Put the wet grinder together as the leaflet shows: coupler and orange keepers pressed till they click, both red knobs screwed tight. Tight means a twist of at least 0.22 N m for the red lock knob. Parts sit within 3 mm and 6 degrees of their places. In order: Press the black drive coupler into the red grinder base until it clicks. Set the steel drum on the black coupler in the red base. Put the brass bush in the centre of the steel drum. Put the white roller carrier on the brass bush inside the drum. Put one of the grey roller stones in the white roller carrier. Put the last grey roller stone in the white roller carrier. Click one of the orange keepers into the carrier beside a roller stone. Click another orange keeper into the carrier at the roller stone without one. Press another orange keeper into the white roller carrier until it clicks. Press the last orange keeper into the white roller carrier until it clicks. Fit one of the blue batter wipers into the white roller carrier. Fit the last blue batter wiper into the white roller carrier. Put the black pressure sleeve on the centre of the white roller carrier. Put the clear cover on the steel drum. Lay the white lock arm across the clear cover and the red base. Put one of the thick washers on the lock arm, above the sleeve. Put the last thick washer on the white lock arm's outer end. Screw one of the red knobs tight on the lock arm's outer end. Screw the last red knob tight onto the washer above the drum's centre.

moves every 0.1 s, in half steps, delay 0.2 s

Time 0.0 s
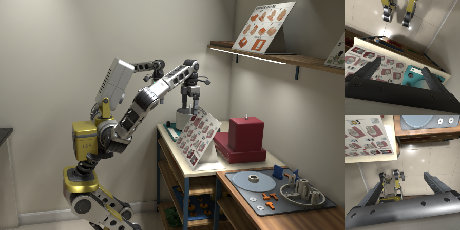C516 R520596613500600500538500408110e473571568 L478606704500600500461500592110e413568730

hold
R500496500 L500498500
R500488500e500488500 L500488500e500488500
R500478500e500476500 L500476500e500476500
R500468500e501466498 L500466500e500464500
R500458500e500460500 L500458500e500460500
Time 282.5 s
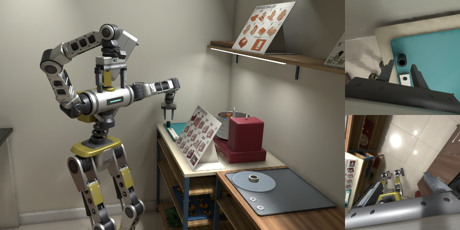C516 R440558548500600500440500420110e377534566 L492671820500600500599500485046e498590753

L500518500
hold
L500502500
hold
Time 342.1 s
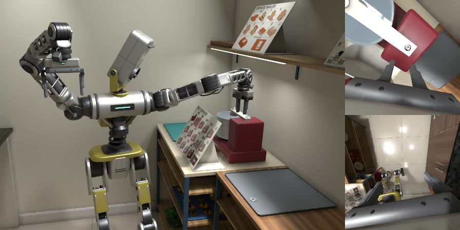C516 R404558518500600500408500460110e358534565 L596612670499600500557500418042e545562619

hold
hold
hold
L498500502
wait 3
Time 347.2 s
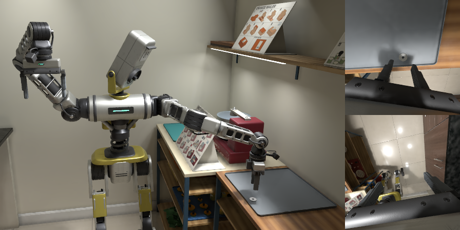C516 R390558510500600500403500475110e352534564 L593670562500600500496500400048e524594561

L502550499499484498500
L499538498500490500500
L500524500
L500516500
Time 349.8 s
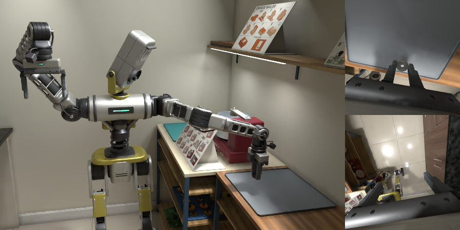C516 R390558510500600500403500475110e352534564 L600661583501600500527499404030e532588566

L526426601501476502500
L522428602500476500500
L518430603500478500500
L514430605500478500500
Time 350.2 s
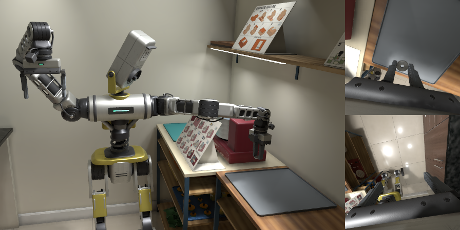C516 R390558510500600500403500475110e352534564 L606645605500600499544499410030e541580575

L510432606500476500500
L505434608502476499500
L501434609502476499500
L499436609500476500500
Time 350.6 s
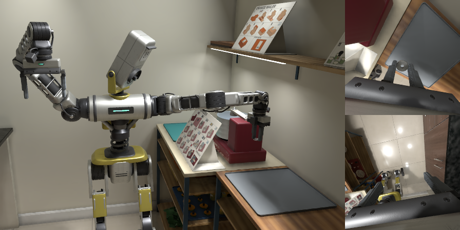C516 R390558510500600500403500475110e352534564 L608630628500600500558499419030e549573586

L493438611500478500500
L491440610500480500500
L489442606500480500500
L491452597500482500500
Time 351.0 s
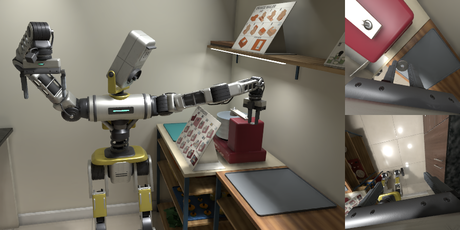C516 R390558510500600500403500475110e352534564 L607616651500600499571499430030e555568601

L494466582500484500500
L495488558500484500500
L497506539502486499500
L500514519502490499500
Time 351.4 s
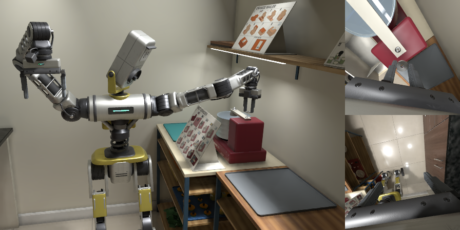C516 R390558511500600500403500475110e352534564 L605609669500600499579499439030e558566615

L500514506
hold
hold
L499500498
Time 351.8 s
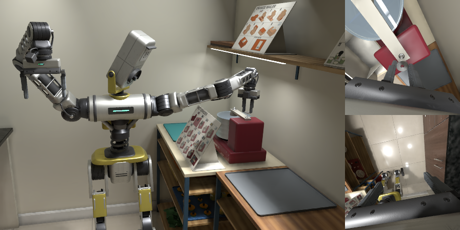C516 R390558510500600500403500475110e352534564 L605612671500600500582499443030e559567617

hold
hold
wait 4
L504504511
L507508523
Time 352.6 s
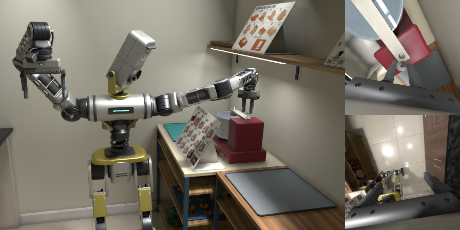C516 R390558510500600500403500475110e352534564 L605612671500600500582499443030e559567616

L507512523
L504514513500500500500
L501516504
L500518500
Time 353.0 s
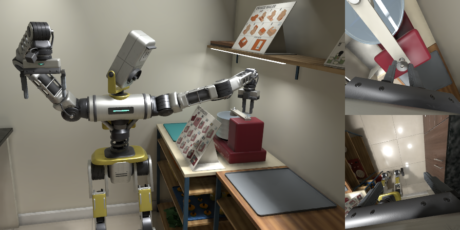C516 R390558511500600500403500475110e352534564 L606614675500600500582500443030e560569620

L500520500
L500522500
L500518500
L500512500
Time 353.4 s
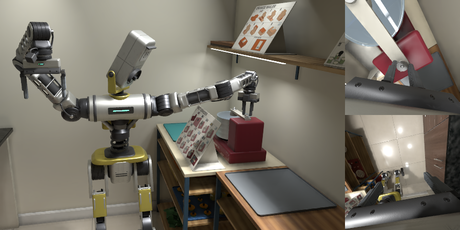C516 R390558510500600500403500475110e352534564 L606618675500600500582500443030e560570620

L500506500
hold
hold
L500500500
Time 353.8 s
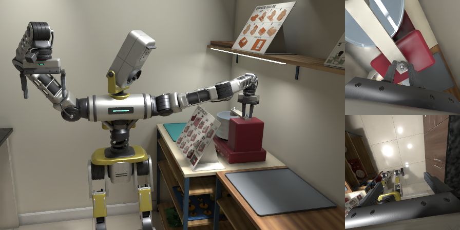C516 R390558510500600500403500475110e352534564 L606619675500600500582500443030e560570619

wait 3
L500502500500500500512
hold
L500502500
hold
hold
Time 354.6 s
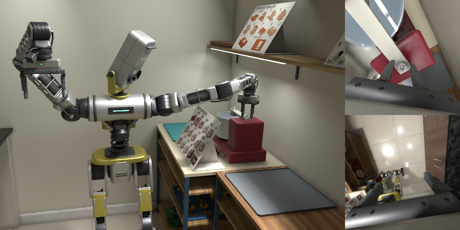C516 R390558510500600500403500475110e352534564 L606620675500600500582500443042e560570619

hold
L500484500
L494464494500498500500
L475458474500488500500
L458464453500476500500
L448482443501472502500
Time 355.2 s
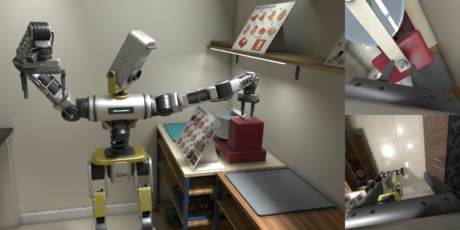C516 R390558511500600500403500475110e352534564 L605615674500600500583500444042e559568617

L450496447501474502500
L460504458501480502500
L471504467498486501500
L481504479498490501500
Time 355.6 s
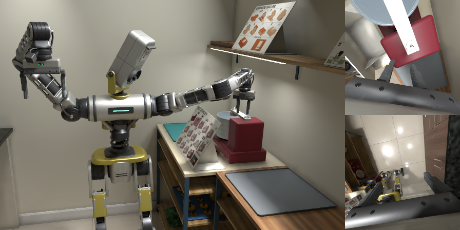C516 R390558510500600500403500475110e352534564 L595612663500600500592500460042e555566602

L488502487501494502500
L494502494
hold
hold
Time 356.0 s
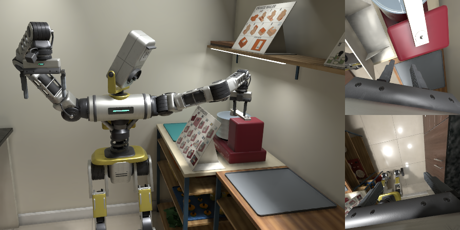C516 R390558510500600500403500475110e352534564 L591612659500600500594500466042e553566598

hold
B498500501
B491500503
B480500506
L499500504 B469500509
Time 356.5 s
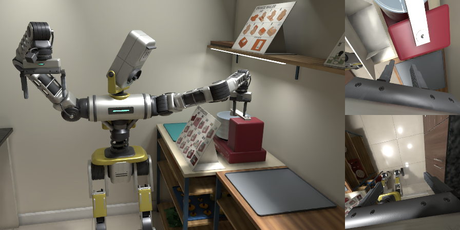C516 R390558511500600500403500475110e352534565 L591612659499600500594501467042e553566600

B459500512
B451499515
B444499517
B439499518
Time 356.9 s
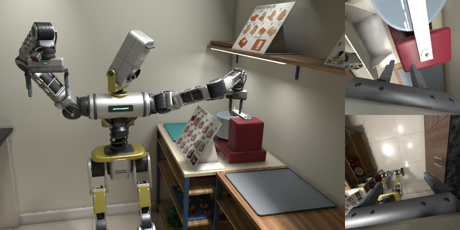C516 R390558523500600500404500472110e350534578 L586612678499600500595501469042e549566619

B435499519
L500500502 B432499521
R500500500 B431498521
B432498521
